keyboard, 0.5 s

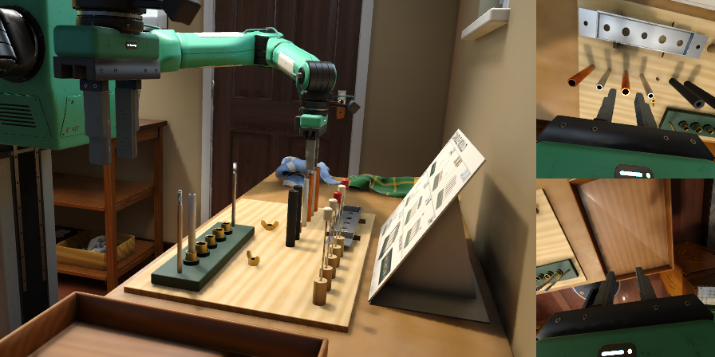R -158 93 510, 0 100 0, -33 0 -94, 34. L 116 227 1178, 0 100 0, -27 0 -96, 31. Base. Camera 387, 1 22 97, 100 -4 0

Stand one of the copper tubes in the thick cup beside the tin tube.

L> f34
